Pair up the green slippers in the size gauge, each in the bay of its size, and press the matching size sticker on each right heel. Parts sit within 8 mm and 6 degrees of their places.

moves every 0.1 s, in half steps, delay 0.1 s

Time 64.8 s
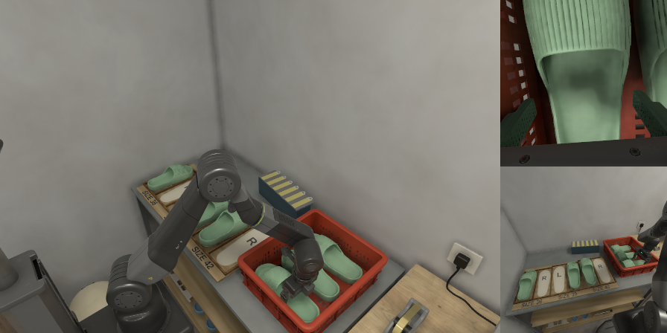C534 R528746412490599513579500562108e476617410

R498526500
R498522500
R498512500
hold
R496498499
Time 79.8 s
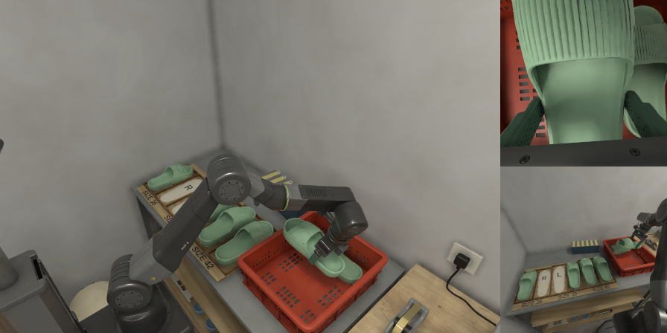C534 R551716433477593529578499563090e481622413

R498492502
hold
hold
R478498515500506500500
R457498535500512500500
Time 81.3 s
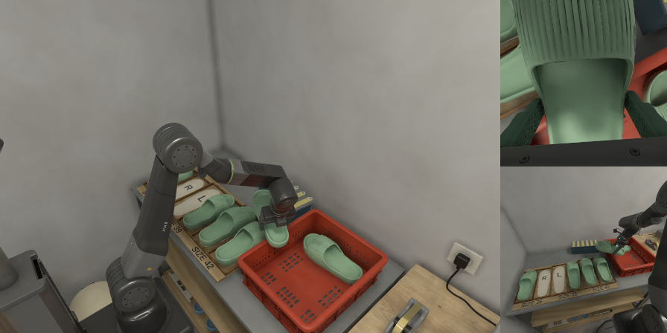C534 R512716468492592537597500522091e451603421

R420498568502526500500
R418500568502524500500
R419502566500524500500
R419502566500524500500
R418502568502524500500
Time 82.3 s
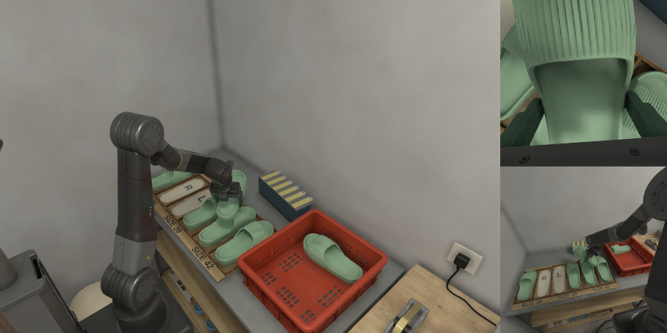C534 R469718506509592537597500477091e424598432

R421506566502524500500
R421508566502524500500
R421506566502522500500
R421506566502522500500
R421506566502522500500
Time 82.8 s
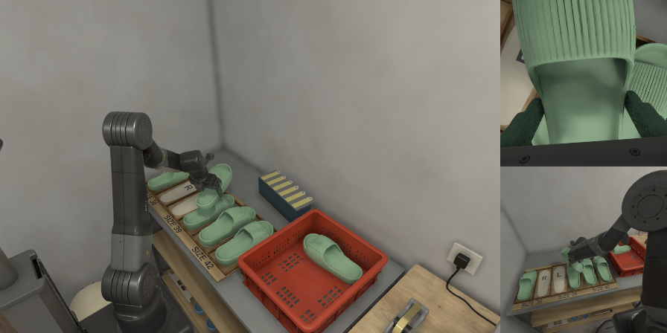C534 R448720524517593534590499457090e414601443

R421508566502522502500
R421506564502522502500
R423506564502522500500
R423506564502522500500
R421506564502522500500
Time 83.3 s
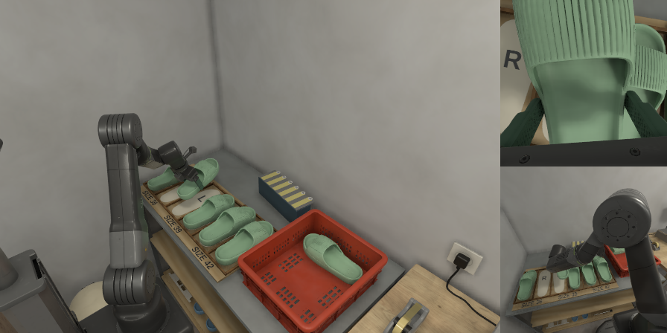C534 R427723543523593530579500439090e404608455

R421506564502522500500
R421508564502522500500
R425518561502520500500
R432530554502516500500
R446542543502510500500
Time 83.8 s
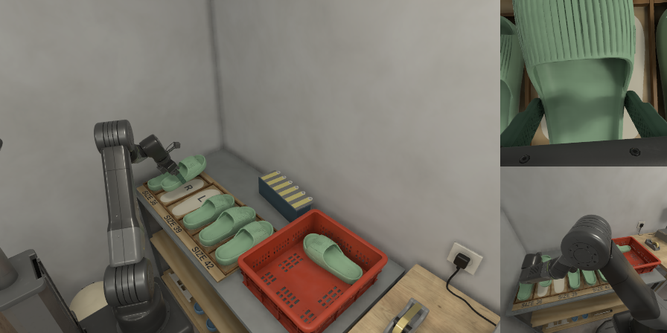C534 R406727561529592525566500425090e391620469

R459548533502506500500
R473544521
R484534512
R493516505500500500500
hold
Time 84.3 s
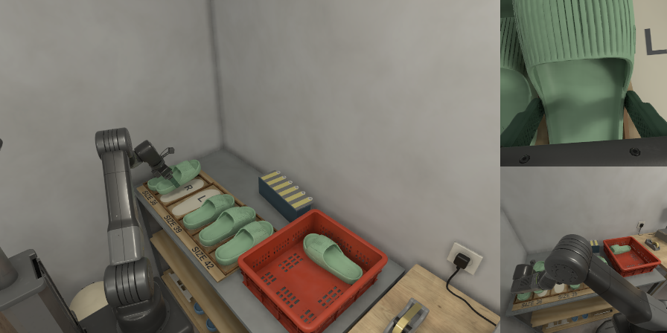C534 R398738568530592524562500422090e385631478

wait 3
R502498498
R504498497
hold
hold
R501496496
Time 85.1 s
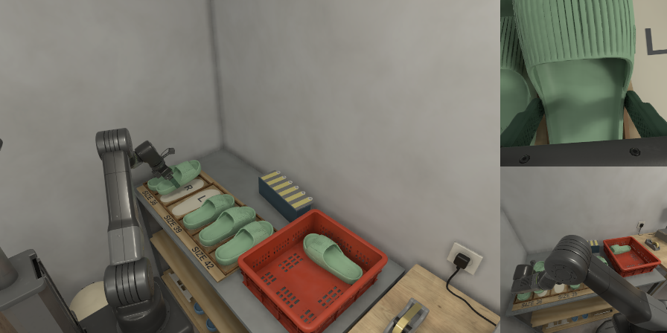C534 R398738568530592524562500422090e385632479

hold
R500500498
R500516498495500507500
R502532498488500515500
R504542499483500520500
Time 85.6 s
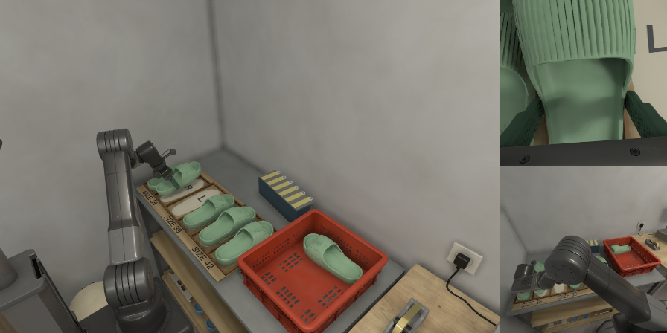C534 R398740568526594521562500422090e385633479

R502546498483500520500
R502538498490500513500
R502526498495500507500
R500518498
R500516498
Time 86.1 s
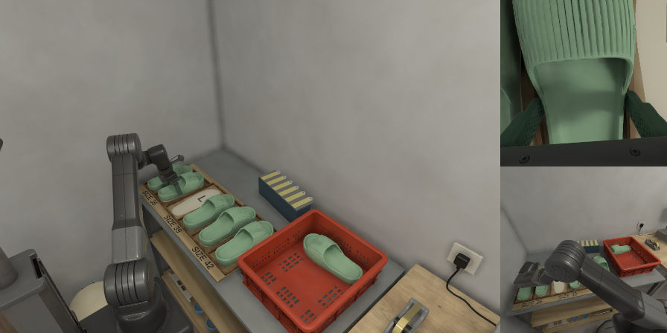C534 R399751568514598511562500422090e389640485

R500508498
hold
hold
R500500498500500500511
hold
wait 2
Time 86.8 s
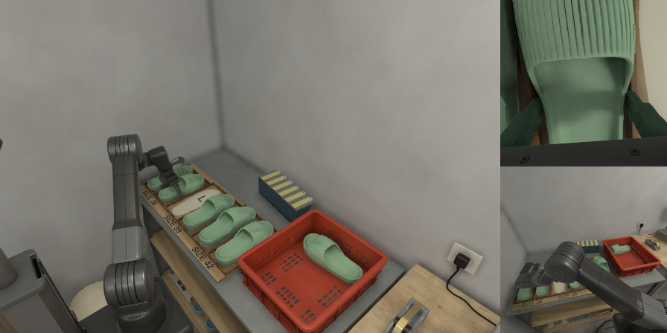C534 R399752568514598512562500422094e389642486

hold
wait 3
R500472498
R503446496
R511426489500498500500
R525426479500494500500
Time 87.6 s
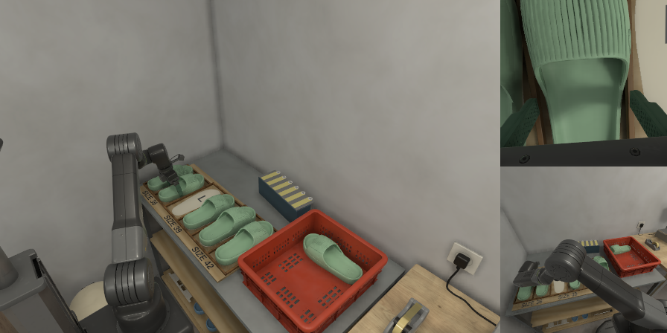C534 R399747568514598512562500422101e389639484

R551438466502486500500
R573460451502482500500
R584474445502480498500
R586480443502478498500
R587482441502478500500
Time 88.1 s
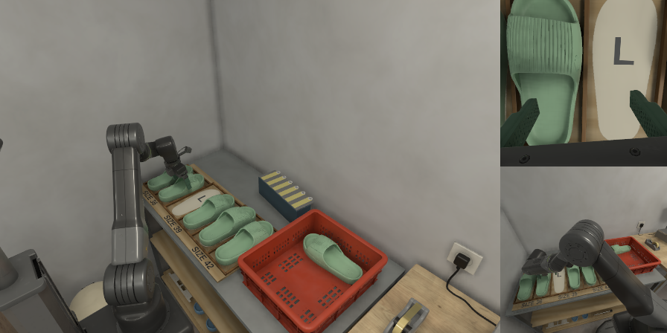C534 R414734558513598515572501431101e398624474

R587482441502478500500
R587480441502478498500
R587480441502478498500
R587482441502478500500
R587484441502478500500
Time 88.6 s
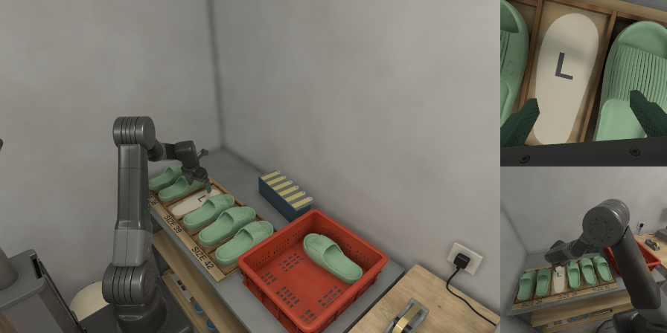C534 R437729543509598520585502447101e411613463

R587482441502480498500
R587480441502480498500
R587482441500478498500
R587482441500478500500
R587482441502478500500
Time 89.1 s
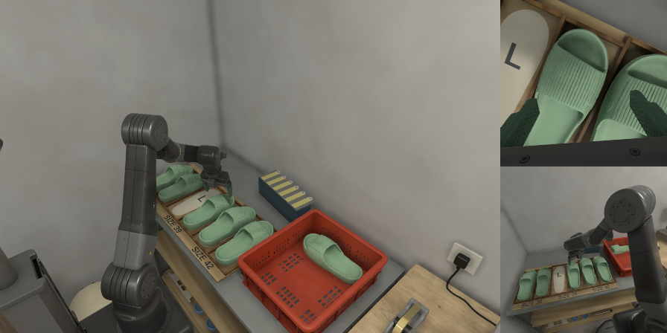C534 R460725527506597523594503466101e423607453

R587482441504478499500
R587484441502478498500
R587482441502478498500
R587484441502478500500
R585486439502478500500
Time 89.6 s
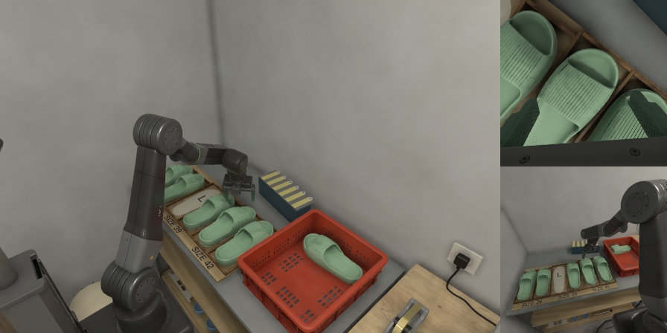C534 R484720511501596526599503486101e434605444

R587488441502478498500
R587490441502478498500
R587492441502478498500
R587496441502478500500
R587498441502478500500
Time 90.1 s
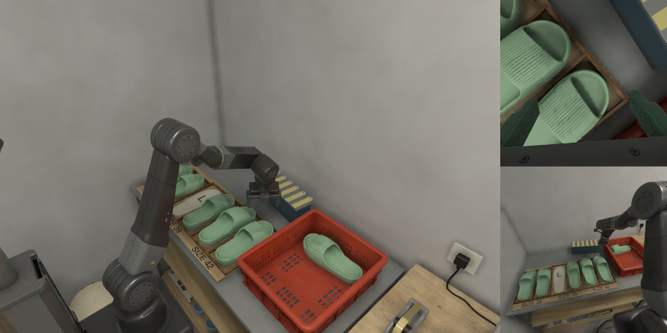C534 R507718495495596528600503507101e447607437

R587498441502478498500
R585500441502478498500
R585504441502478498500
R587504441502478498500
R587504441502480500500
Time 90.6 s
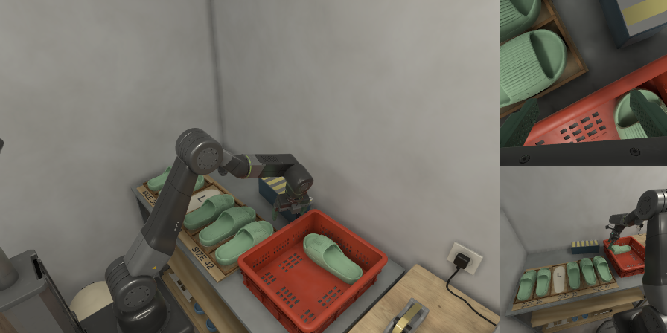C534 R531718479490595529596502528101e463614433

R586504443502480500500
R586504443502478498503
R584504443502478498500
R585506441502478498500
R584510443502478498500
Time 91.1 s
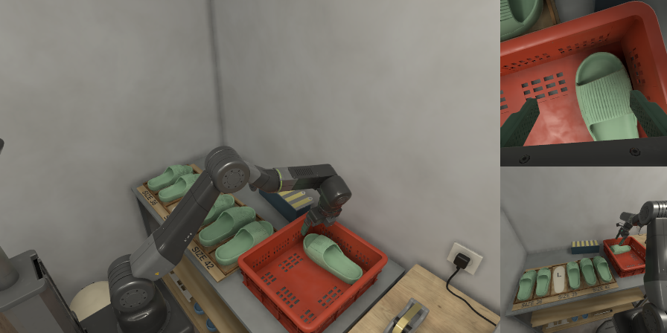C534 R554719463484595528588501547101e481626428

R580518444500480498500
R564536456495484493500
R544556470491488491500
R522570487487494488500
R507574495485498488500
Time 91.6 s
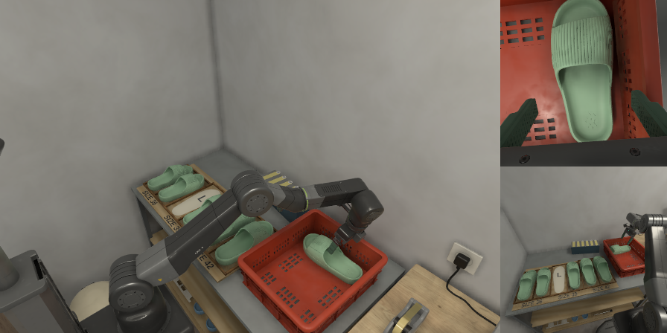C534 R574728450483596523579500561104e495644425

R498558500487500488500
R498540502491500491500
R498520500
hold
hold
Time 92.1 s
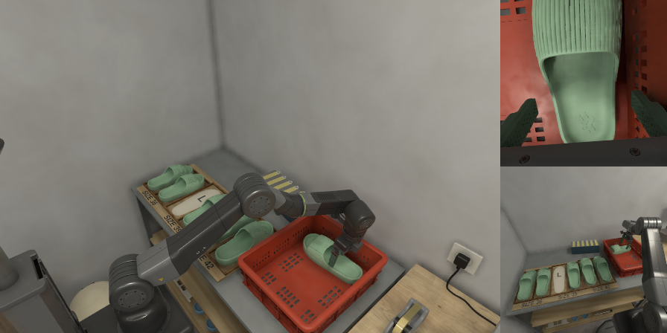C534 R575742450490599514578499562104e496648428

hold
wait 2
R496498501
R494498503
hold
hold
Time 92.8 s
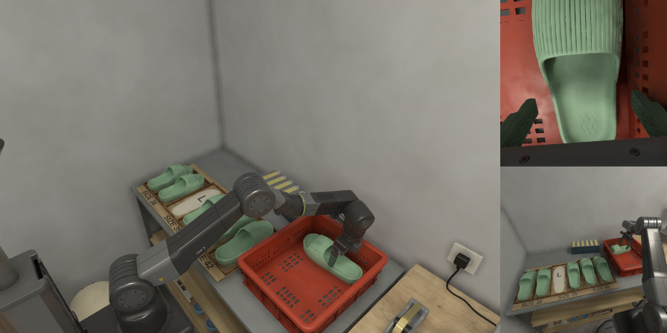C534 R575742450490599514578499562104e496647428

hold
R496516499
R496534499
R498540500500502502500
R498536500
R498530500500500500500
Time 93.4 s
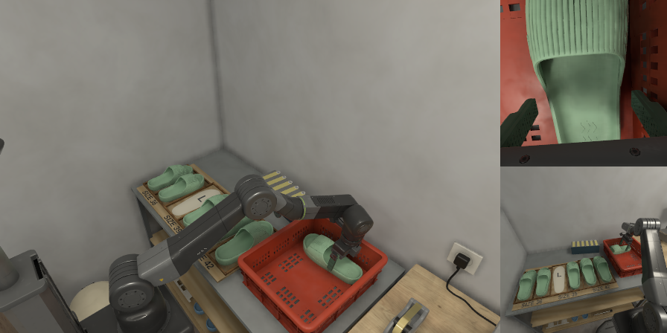C534 R575748450490599514579500562104e497650429

R496524499
R496512501
R498502502
hold
R498498500500500500460
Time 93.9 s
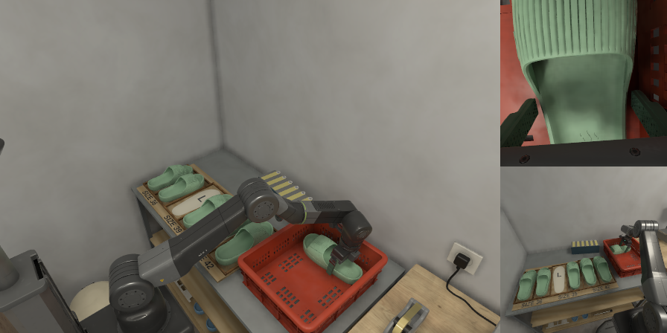C534 R575753450489598514579500562104e499653429

R498498500500500500460
R498498500500500498460
hold
R496496499500500500460
R496496499500500500490
R498498500500500500490
R498498500500500500490
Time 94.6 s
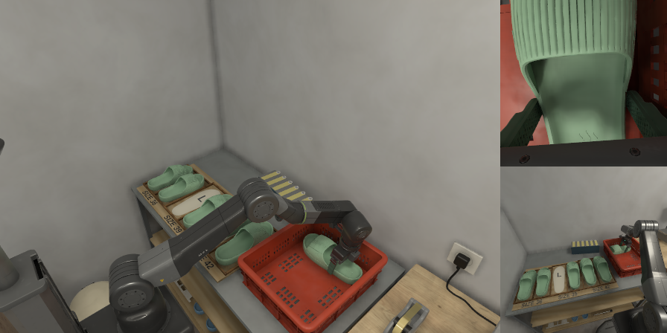C534 R574753450490599514579500562094e499653429

hold
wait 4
R498476502
R498452502502500502500
R498428500505500505500
R496416499511500508500
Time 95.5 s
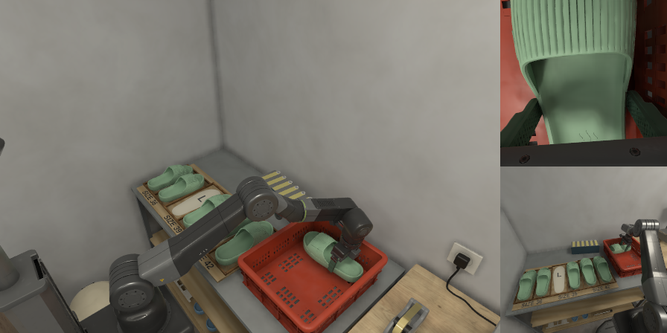C534 R575749450489598514579500562094e498651429

R498404500515500510500
R498400500515500512500
R498404500515500512500
R496414499513500512500
R496436499511500510500
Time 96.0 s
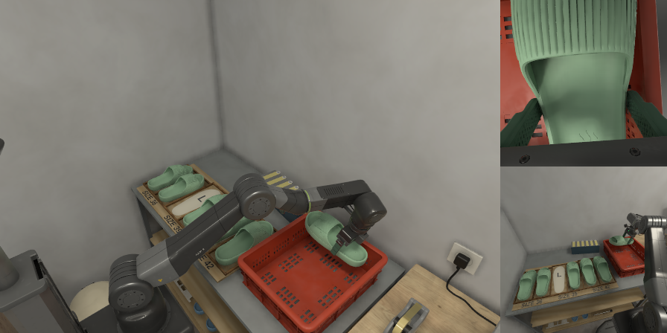C534 R575724450481595526579499562094e496645424

R498458502507500505500
R498478502504500503500
hold
hold
hold
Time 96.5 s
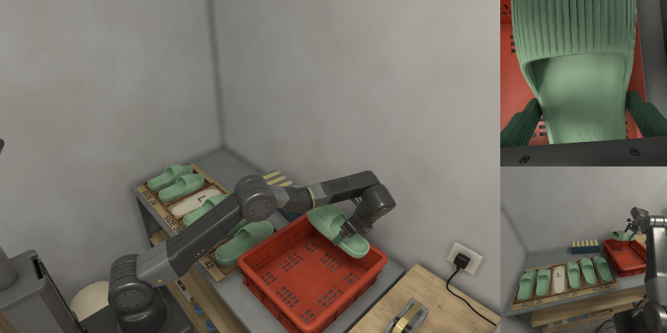C534 R575714450476592531579500562094e497645422

R476498513500506500500
R450498528500514500500
R426496543500522500500
R415496551500526500500
R408496554500528500500
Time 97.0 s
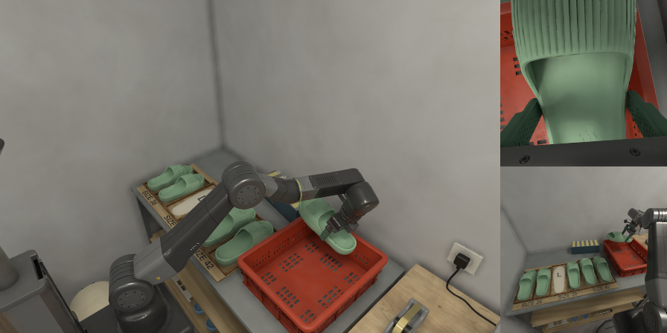C534 R563715457480592533586500551094e489634423

R406496554502528500500
R406498554502528500500
R408498554500528500500
R408496554500528502500
R406496552500528502500
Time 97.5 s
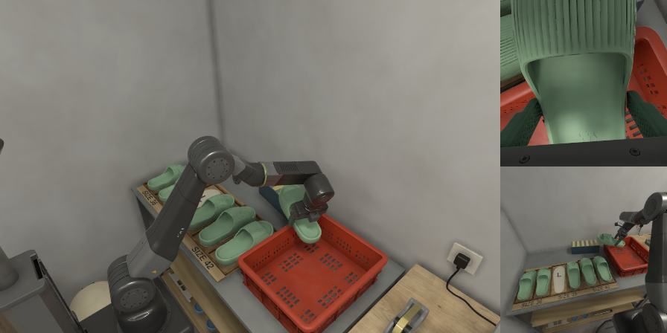C534 R539715472490592538596499526094e469616427

R406498552500528500500
R406498554502526500500
R408498554502526500500
R408498552500528500500
R408498552500528500500
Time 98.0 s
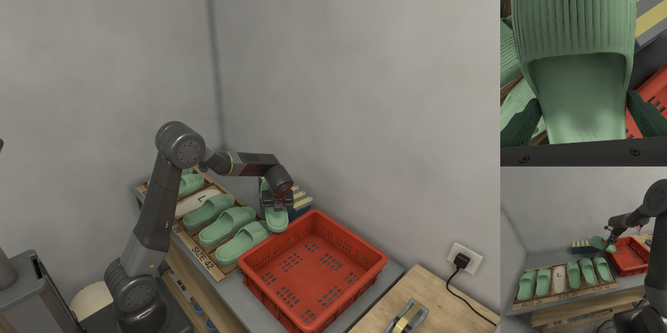C534 R515715487500592539600500500094e450605430

R408500552502528500500
R408502552502526500500
R408504552502526500500
R408504552500526500500
R408504552500526500500
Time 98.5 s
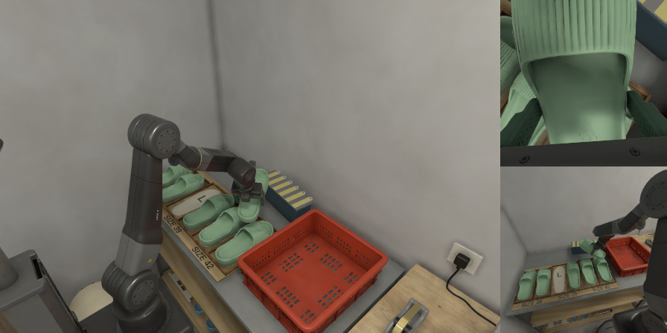C534 R490716502510592538597500474094e434600433

R408506552502524500500
R408508552502524502500
R409508550502524502500
R409508550502526500500
R409508550502526500500
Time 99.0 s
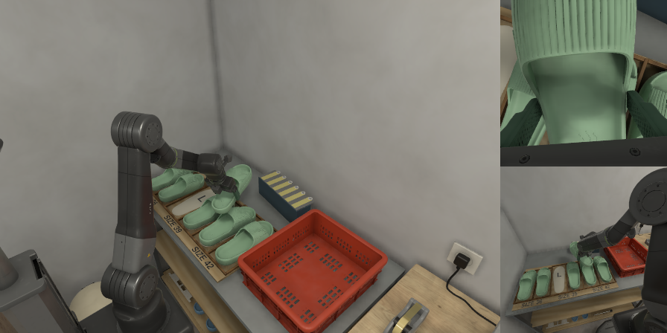C534 R466718516518592535588500453094e421600439

R410508553502524500500
R410508553502524500500
R411508551502524500500
R411508551502524500500
R411510551502524500500
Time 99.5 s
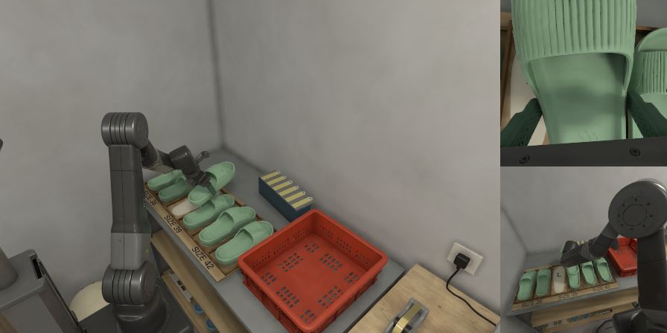C534 R442721531526592530575500434094e410604449

R415522547502522500500
R422532542502518502500
R439544532502512502500
R454552524502506500500
R470546516502502500500
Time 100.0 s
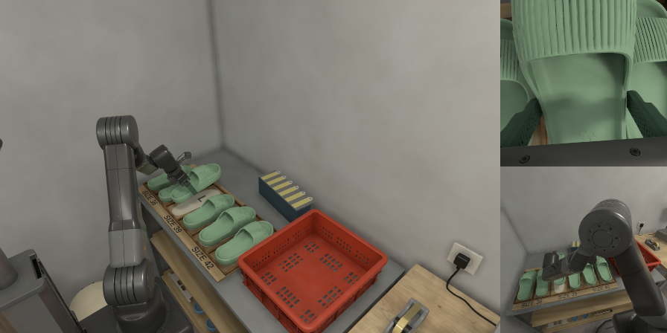C534 R422730543530592526563501422094e399612461

R483534508
R492516503
R498504500500500500500
R500498498
hold
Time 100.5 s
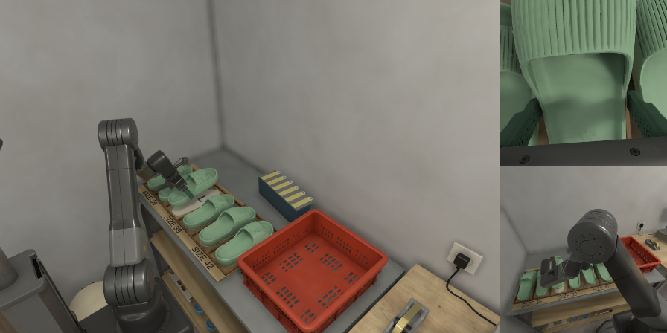C534 R418737546530592526562501422094e396617467

hold
hold
R503496496
hold
R503498496
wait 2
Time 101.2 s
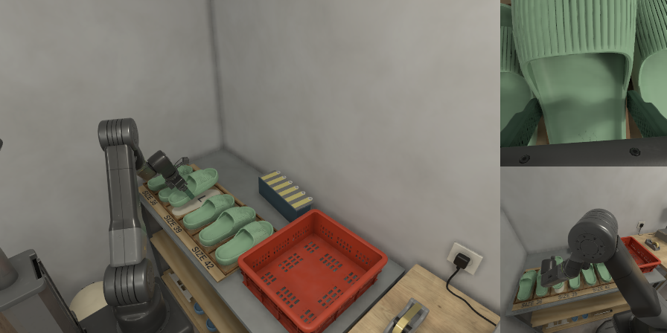C534 R419737545530592526562501422094e396617467

hold
R500516498493500507500
R500536498486500514500
R502550498483500518500
R502552498483500520500
R500540498488500515500
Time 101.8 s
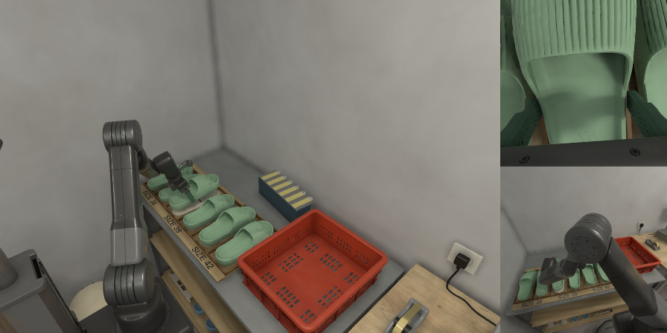C534 R419743545522596518562500422094e398621472

R500528498495500507500
R501520496
R501518496500500502500
R500510498
hold
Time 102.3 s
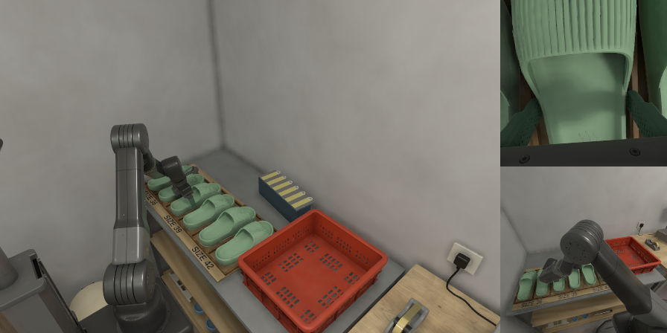C534 R419752545514598512563501422094e399627477

hold
R500500498500500500511
hold
hold
hold
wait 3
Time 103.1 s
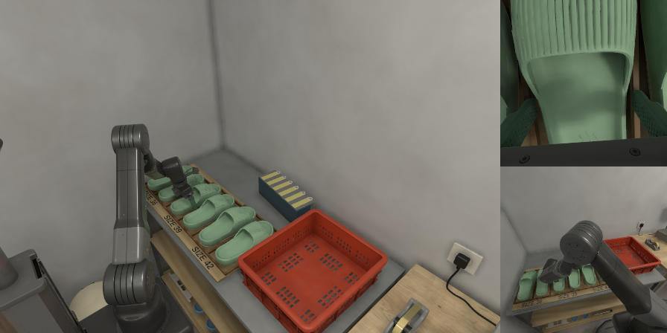C534 R419753545514598512562500422105e400627477

hold
R502472498
R506444497
R510426497
R515422496500496498500
R531426496503482494500
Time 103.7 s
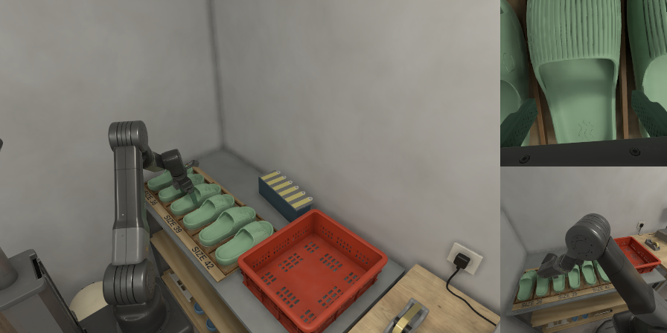C534 R420741545514598512563501422105e401622472

R551436495503468492500
R569452495506454489500
R577466494508442487500
R582470493506438485500
R584470493506438485497
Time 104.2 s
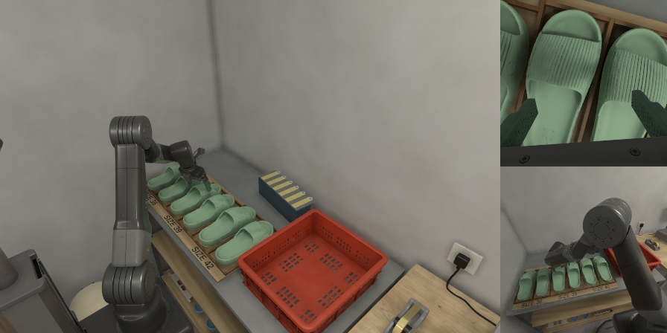C534 R437727544516596523588496452105e408613463

R584474493504438482500
R584478493500438482479
R584484493497438479500
R588488494493440479480
R588494492489440476500
